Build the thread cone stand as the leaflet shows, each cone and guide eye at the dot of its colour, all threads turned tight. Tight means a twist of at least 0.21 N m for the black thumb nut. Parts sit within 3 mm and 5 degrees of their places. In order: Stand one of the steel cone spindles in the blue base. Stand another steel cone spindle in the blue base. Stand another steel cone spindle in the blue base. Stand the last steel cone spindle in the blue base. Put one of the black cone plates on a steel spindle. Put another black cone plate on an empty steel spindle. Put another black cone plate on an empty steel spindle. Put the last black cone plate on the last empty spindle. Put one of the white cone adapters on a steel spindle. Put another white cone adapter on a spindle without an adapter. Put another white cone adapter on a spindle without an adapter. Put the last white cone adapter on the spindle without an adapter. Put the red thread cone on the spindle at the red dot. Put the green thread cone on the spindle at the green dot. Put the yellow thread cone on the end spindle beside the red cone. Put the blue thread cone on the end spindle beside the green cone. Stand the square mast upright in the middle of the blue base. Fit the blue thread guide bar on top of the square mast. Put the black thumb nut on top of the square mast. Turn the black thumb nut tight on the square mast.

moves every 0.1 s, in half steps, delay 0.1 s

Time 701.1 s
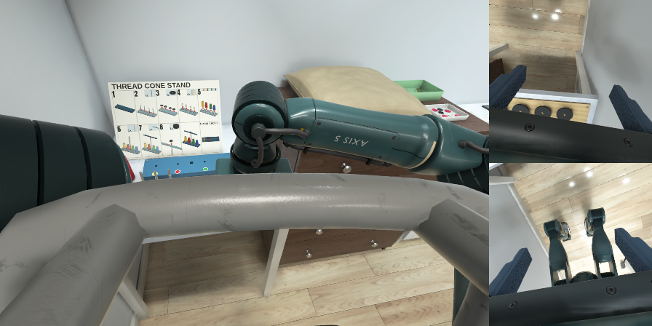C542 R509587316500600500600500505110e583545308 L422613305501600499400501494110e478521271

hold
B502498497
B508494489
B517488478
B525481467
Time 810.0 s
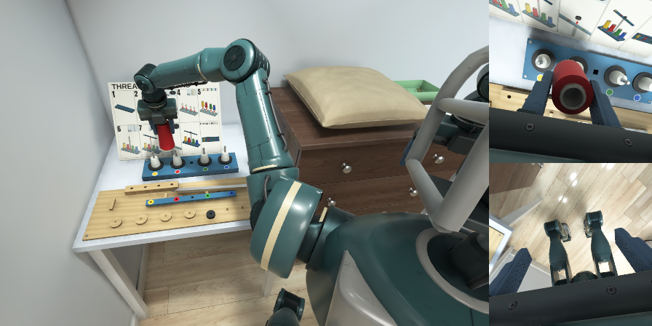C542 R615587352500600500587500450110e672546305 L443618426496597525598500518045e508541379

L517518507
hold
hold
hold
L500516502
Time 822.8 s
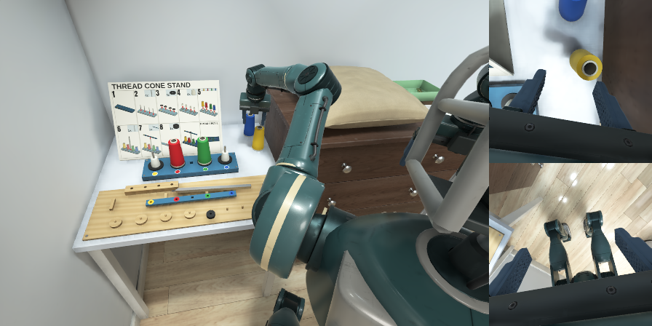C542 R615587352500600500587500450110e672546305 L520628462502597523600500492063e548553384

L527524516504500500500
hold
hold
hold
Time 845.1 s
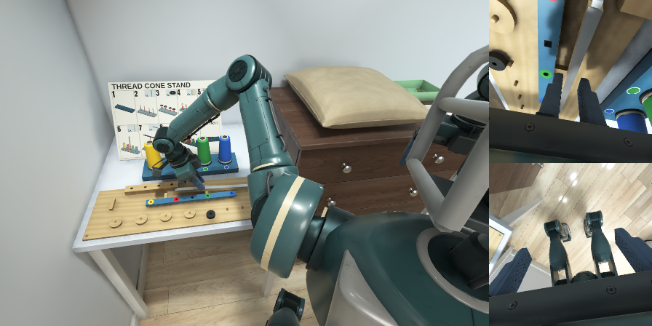C542 R615587352500600500587500450110e672545305 L474651395540591507482500598021e508552386

L500524500
hold
hold
L500498500500500498479
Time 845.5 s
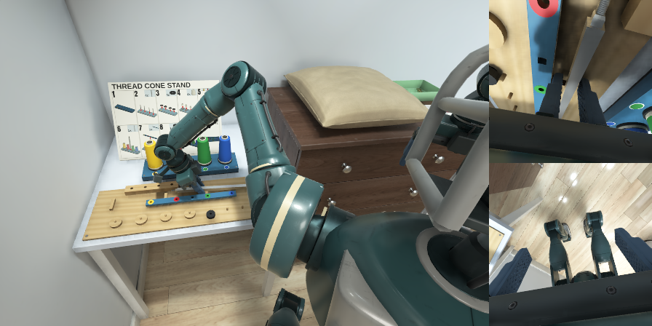C542 R615587352500600500587500450110e672545305 L473657395540591507482500598021e506555386

hold
L500500500500500500500
hold
hold
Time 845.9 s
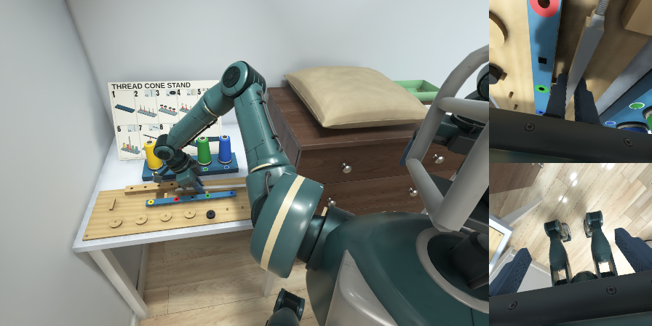C542 R615587352500600500587500450110e672545305 L474656395541591507482501598012e505555386

hold
L500478502
L498454504500500504500
L493426511497500514500
L489408521496500526500
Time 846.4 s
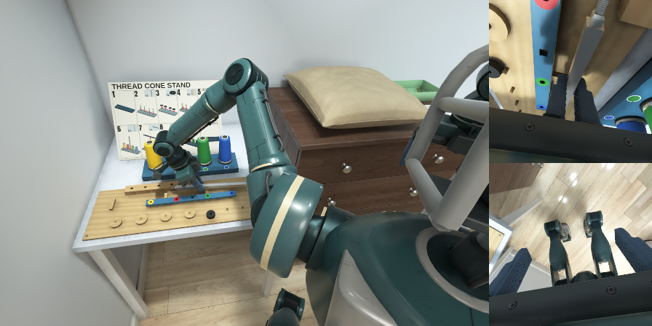C542 R615587353500600500587500450110e672545305 L473652395540592507482500598011e508552386

L484398531493500539500
L481396537491500547500
L479398540490500551500e607496488
L477396542492500551500e595506487
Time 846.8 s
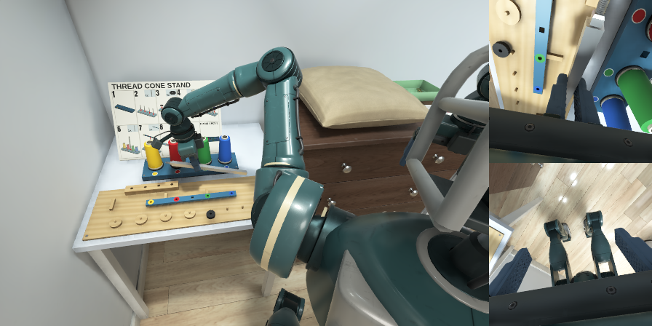C542 R615587352500600500587500450110e672545305 L470632401515599502482500598011e528546384

L477394542492500551500e582518490
L477394542492500551500e570528495
L479394542492500553500e558532498
L477394542490500555500e546538503
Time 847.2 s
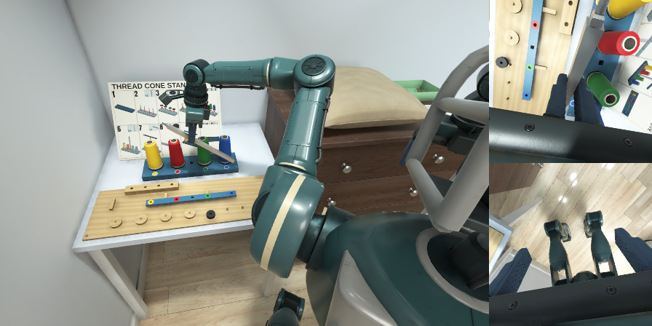C542 R615587352500600500587500450110e672545305 L465610409478597495482500598011e546549382

L475394546490500559500e535548510
L474400552488500563500e527560514
L476432554489500569500e524582520
L476472554489500569500
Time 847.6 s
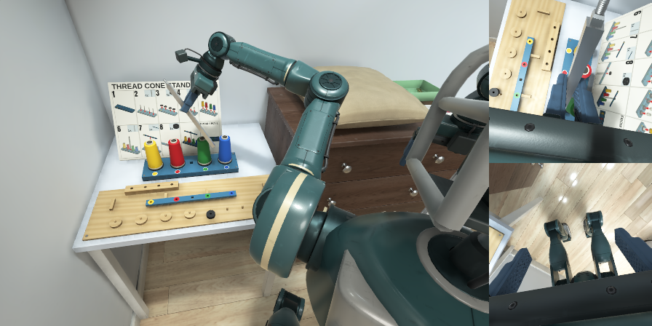C542 R615587352500600500587500450110e672545305 L459586420435575487481501598011e555563385

L483532543492500553500
L488580529494500532500
L493604513497500516500
L498602504498500506500
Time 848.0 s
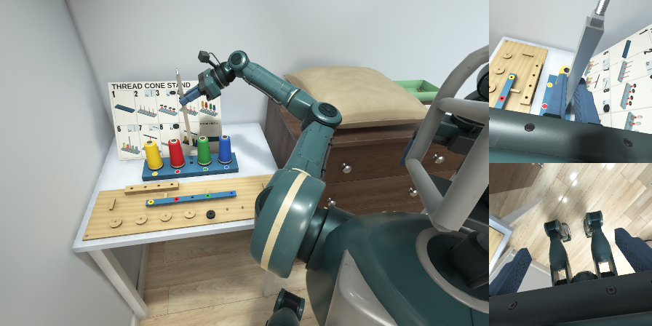C542 R615587353500600500587500450110e672546305 L456591428415549484481500598011e557581388

L500582500
L500558500
L500530498
hold
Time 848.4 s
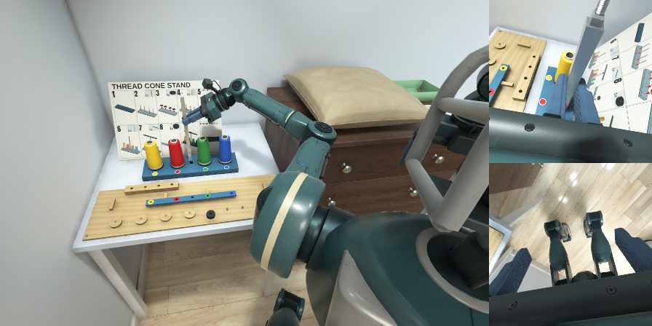C542 R615587353500600500587500450110e672546305 L455609429413547483481500598011e558593387

hold
hold
L500500500
L500504502
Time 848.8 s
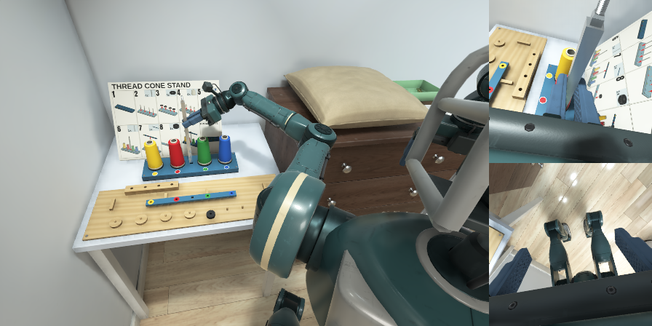C542 R615587353500600500587500450110e672546305 L456610428413547483481500598011e558593387

L502508502
L502510502
L502510500
L500510500
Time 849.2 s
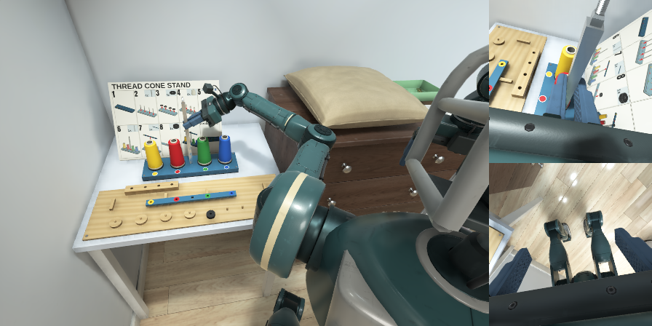C542 R615587352500600500587500450110e672546305 L456612429413547483481500598011e558594387

L500510500
L500510500
L500510500
L500508500
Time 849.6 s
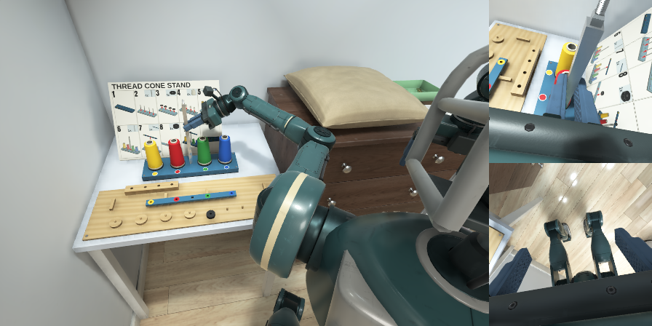C542 R615587352500600500587500450110e672546305 L456614429413547483481500598011e558595387

L500508500
L500510500
L500510500e500500500
Le502492500
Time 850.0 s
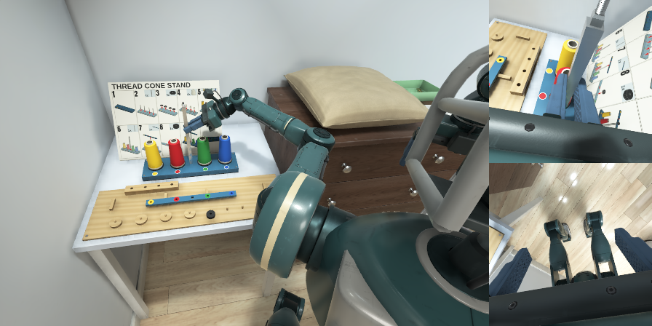C542 R615587352500600500587500450110e672546305 L456616429413547483481500598011e558597387

hold
hold
hold
L500504500500500498517
hold
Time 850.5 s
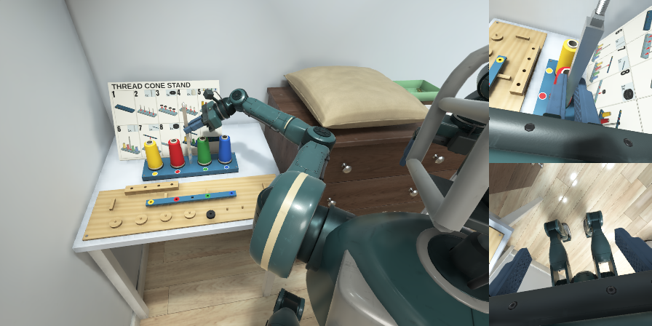C542 R615587352500600500587500450110e672545305 L456616429413547483481500598011e558596387

hold
hold
L500498500
hold
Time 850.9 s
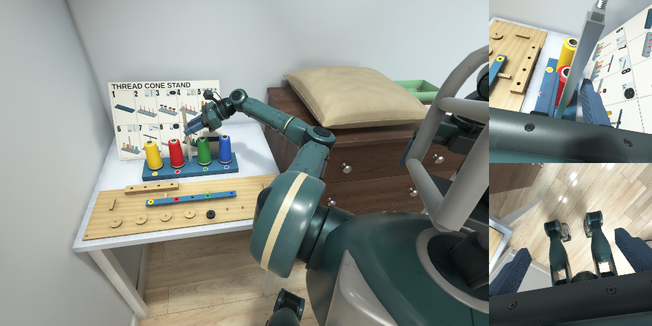C542 R615587352500600500587500450110e672545305 L456617429414547483481500598028e558596387

L508494501
L524486504
L534464506
L530434506
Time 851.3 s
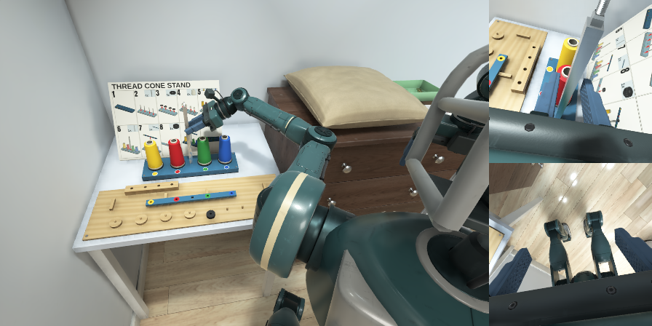C542 R615587353500600500587500450110e672545305 L458615429414547483481500598028e559595386

L518408503500500502500
L506398502
L500394500500500500514
L498392498
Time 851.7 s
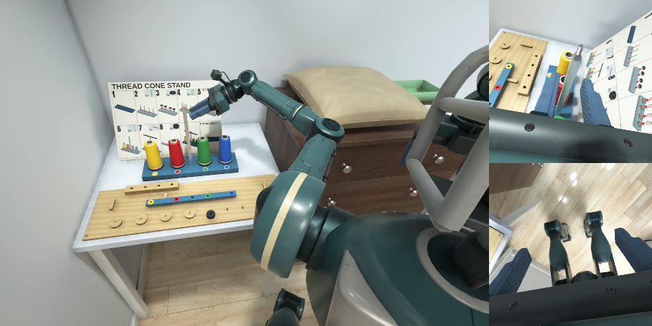C542 R615587352500600500587500450110e672545305 L462596430413547484481500598028e560584386

L499404486502500494500
L500426468503500486500
L500474450503500480500
L502536442504500476500
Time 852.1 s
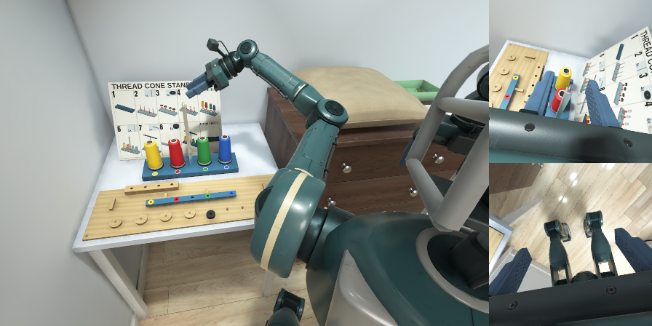C542 R615587353500600500587500450110e672545305 L462579427416552484481500598042e559574386

L504580442504500474500e529480478
L504596444504500474500e527488480
L504598446504500476500e517494487
L502598448504500476500
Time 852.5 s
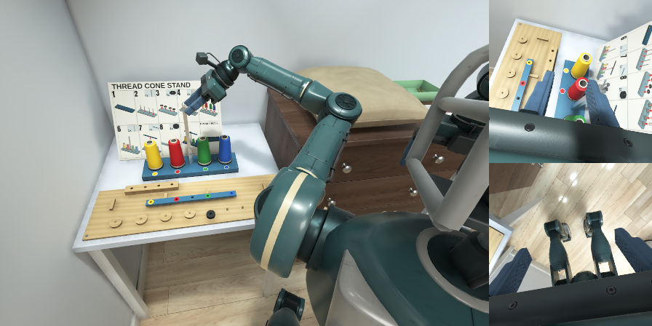C542 R615587352500600500587500450110e672545305 L463591415427567486482500598042e565569381

L504596450504500476500
L504596448504500476500
L504596448504500476500
L504596448502500476500
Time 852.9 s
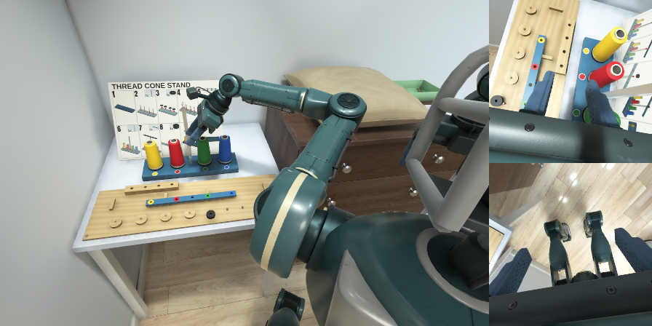C542 R615587352500600500587500450110e672546305 L464612404439579489482500598042e566567380

L504596448502498476500e473476510
L504596448504500476500e459472515
L504594450504500476500e451474520
L504590450504500478500
